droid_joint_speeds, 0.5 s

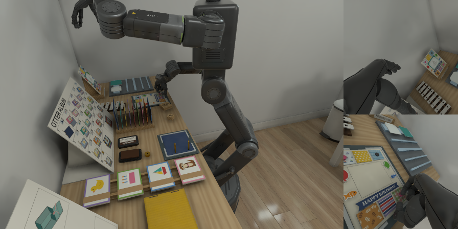R joints -9 22 -38 125 -26 -96 76, 282 -179 813, 0 0 -100, 78 -62 0, 9, tips 17 30 106, 18 64 108, 6 44 72, -10 40 64, -21 38 57. L joints 99 11 -66 75 60 -95 55, 562 -6 1268, 1 -5 -100, -100 6 -1, 96, tips 15 12 123, 21 -106 124, 4 -106 125, -13 -107 122, -28 -104 102. Torso joints 384. Base. Camera 30 986 1419, 14 -83 -54, -99 -13 -5

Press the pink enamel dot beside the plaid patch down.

[-0.01, 0.00, 0.00, -0.06, -0.01, 0.06, 0.03, 0.91, 0.000, 0.000, 0.000, -0.001, 0.002, 0.002, 0.000, 0.000, 0.000, 0.000, 0.000, 0.003, 0.001, 0.000, 0.002, 0.00, 0.00, 0.00, 0.00, 0.00, 0.00, 0.00, 0.00, 0.000, 0.000, 0.000, 0.000, 0.000, 0.000, 0.000, 0.000, 0.000, 0.000, 0.000, 0.000, 0.000, 0.000, 0.000, 0.000, 0.000, 0.000, 0.000]
